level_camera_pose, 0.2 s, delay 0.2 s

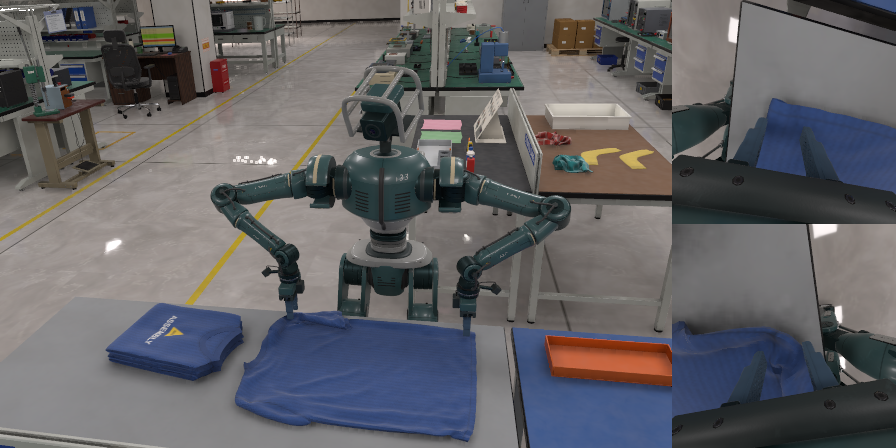R -189 1036 1619, 1 100 1, 19 -1 98, 45. L 360 1039 1494, 1 100 0, -18 1 -98, 42. Base. Camera 1875, -2 41 91, 100 4 0
R453759655501600501519499598045 L590760623501600500482501402042 B500500500

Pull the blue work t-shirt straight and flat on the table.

R453762655501600501519499598045 L590763623501600500482500402042
